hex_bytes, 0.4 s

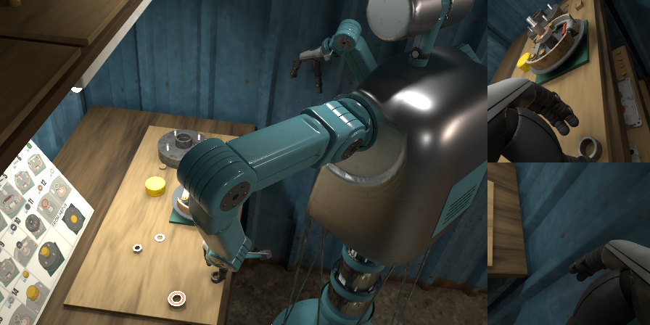R 253 709 1299, 0 100 0, -65 0 76, 96, tips 15 -12 123, 21 106 124, 4 106 125. L 0 910 700, 1 100 0, 40 -1 -92, 37, tips 15 -21 124, 24 -74 125, 6 -74 125. Base. Camera 962, 5 63 77, 100 -7 0

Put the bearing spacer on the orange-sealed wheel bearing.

8008008008008008000008008008008008008008008008007FF7FE9028008008009EB7FF81180680380F800803810804800800800
